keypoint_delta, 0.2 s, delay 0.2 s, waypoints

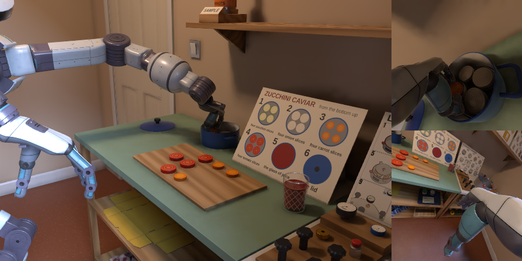R -301 357 686, 0 100 0, 100 0 9, 119, tips 21 -14 152, 30 130 154, 6 130 155. L 68 503 1488, -15 98 15, -51 6 -86, 21, tips 24 -30 133, 25 -87 135, 9 -54 84. Base. Camera 543, 0 32 95, 100 0 0

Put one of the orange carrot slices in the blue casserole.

R500500500 L499496500497500493506500506t499507505i499493504m500500507 B500500500
